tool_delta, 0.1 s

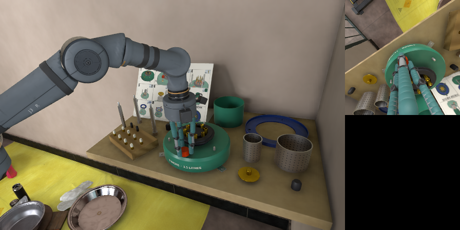R -6 440 575, 0 100 0, -96 0 28, 31. Base. Camera 523, -5 46 88, 99 11 0

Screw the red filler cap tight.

R500500500500501500510
